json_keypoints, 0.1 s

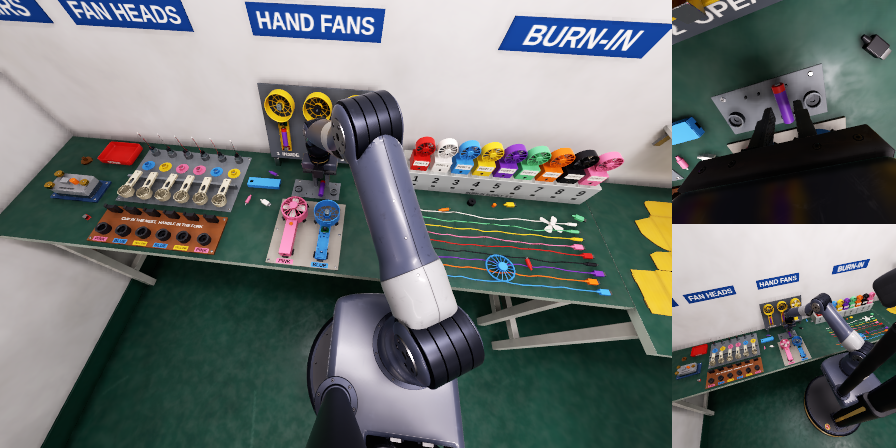R 566 278 44, 0 0 -100, 0 -100 0, 29. Base. Camera 8 162 743, 49 6 -87, 11 -99 0
{"arm": {"points": [566.4, 278.3, 163.7, 565.7, 302.5, 43.6, 565.9, 253.5, 43.7]}, "base": [0.0, 0.0, 0.000]}

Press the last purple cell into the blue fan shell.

{"arm": {"points": [565.4, 278.2, 148.6, 565.8, 302.4, 28.5, 565.6, 253.3, 28.7]}, "base": [0.1, 0.0, 0.000]}
